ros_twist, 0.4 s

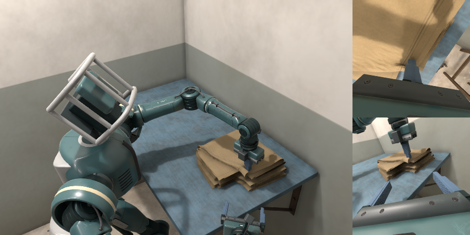R 531 -50 65, 20 97 -15, 98 -20 1, 110. L 568 149 73, 7 8 -99, 72 -69 0, 0. Base. Camera 395 -745 917, -10 83 -56, 100 8 -5

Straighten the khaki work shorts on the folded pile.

right_twist: {linear: {x: 0.000, y: 0.000, z: 0.000}, angular: {x: 0.00, y: 0.00, z: 0.00}}
right_gripper: {position: 0.110}
left_twist: {linear: {x: -0.009, y: -0.011, z: -0.015}, angular: {x: 0.00, y: 0.00, z: 0.00}}
left_gripper: {position: 0.000}
cmd_vel: {linear: {x: 0.000, y: 0.000}, angular: {z: 0.000}}
